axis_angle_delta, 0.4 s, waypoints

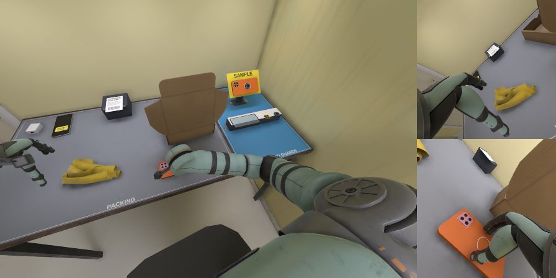R 445 -76 22, 1 1 -100, 99 -12 0, 49, tips 13 8 105, 18 71 105, 3 70 105. L 460 242 216, 0 0 -100, -100 0 0, 81, tips 13 10 103, 18 -89 104, 3 -90 105. Base. Camera 114 -34 574, 56 -30 -77, -43 -90 4

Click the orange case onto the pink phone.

right position: -0.1 -0.1 1.1; rotation: -0.38 -0.84 0.38 0.1; gripper: 5.0; thumb: 0.0 0.0 -0.1; index: 0.0 0.0 0.0; middle: -0.1 0.1 0.0
left position: 0.0 0.0 0.0; rotation: 0.88 0.21 0.43 0.1; thumb: 0.0 0.0 0.0; middle: 0.0 0.0 0.0
base: 0.0 0.0 0.0
